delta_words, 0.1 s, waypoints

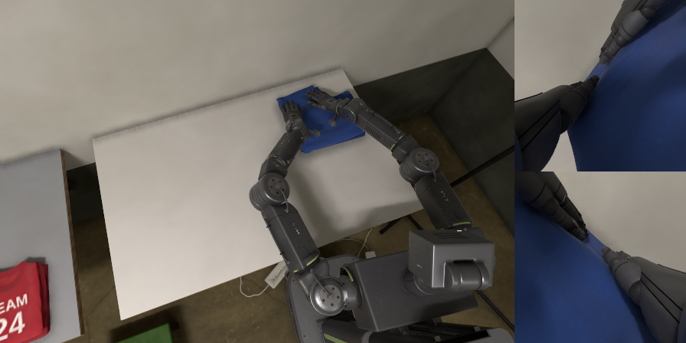R 265 1072 741, -19 97 14, -55 -22 81, 25, tips 47 87 62, 23 121 81, 3 130 85, -15 122 81, -34 103 71. L 157 1070 681, -1 98 20, 4 20 -98, 25, tips 47 -87 63, 22 -120 82, 4 -129 85, -15 -121 81, -34 -103 71. Base. Camera 1080, 1 92 40, 100 -1 0

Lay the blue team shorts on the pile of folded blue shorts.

R right 2 down 2 near 7 tipright 1 close 1t500500500i500500500m500499501r500500500l500500500 L down 1 tipaway 0 close 1t500500500i500501501m500504505r500501502l500500500 B500500500
